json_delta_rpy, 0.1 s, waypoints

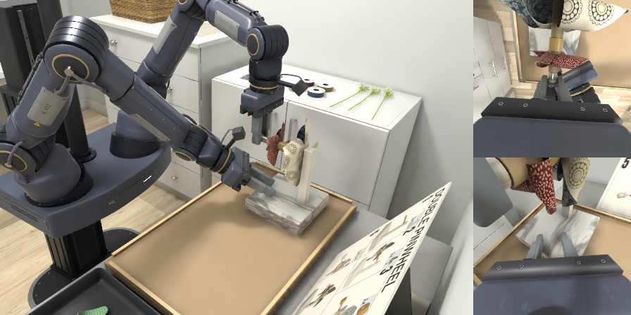R 560 89 69, 75 42 -51, 48 -88 0, 36. L 516 108 185, -1 0 -100, -12 -99 0, 19. Base. Camera 863 -612 600, -42 75 -51, 86 51 3

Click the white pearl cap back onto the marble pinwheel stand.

{"right": {"position": {"x": -2.8, "y": -1.6, "z": -16.2}, "rotation": {"roll": -1.4, "pitch": 2.4, "yaw": -0.2}}, "left": {"position": {"x": -0.2, "y": 0.2, "z": 0.3}, "rotation": {"roll": 0.1, "pitch": -0.3, "yaw": 0.4}, "grip": 0.00}, "base": {"forward": -0.2, "left": 0.1, "turn_left": 0.0}}
